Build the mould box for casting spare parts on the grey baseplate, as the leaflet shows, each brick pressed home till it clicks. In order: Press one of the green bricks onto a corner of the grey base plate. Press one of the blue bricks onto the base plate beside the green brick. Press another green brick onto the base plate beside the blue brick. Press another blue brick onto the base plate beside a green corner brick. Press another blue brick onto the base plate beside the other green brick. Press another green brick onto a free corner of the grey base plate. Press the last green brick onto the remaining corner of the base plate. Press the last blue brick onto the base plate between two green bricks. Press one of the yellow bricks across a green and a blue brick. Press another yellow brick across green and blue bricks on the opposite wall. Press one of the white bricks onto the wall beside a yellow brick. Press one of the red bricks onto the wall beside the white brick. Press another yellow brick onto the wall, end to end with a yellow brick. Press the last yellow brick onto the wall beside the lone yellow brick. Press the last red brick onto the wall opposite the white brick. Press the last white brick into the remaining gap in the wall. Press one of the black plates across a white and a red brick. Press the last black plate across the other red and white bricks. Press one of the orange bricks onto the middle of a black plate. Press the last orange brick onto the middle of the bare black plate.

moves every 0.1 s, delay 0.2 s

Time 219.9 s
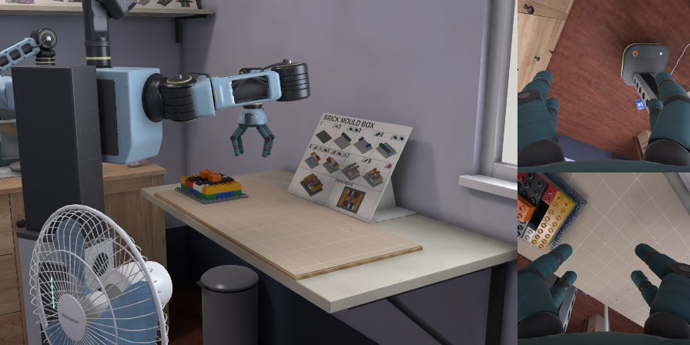C512 R497584695500600500596500472070t519457631i519543631m481543631r481457631e523526623 L332554728500600500590500456112t519566631i519434631m481434631r481566631e284533679

done
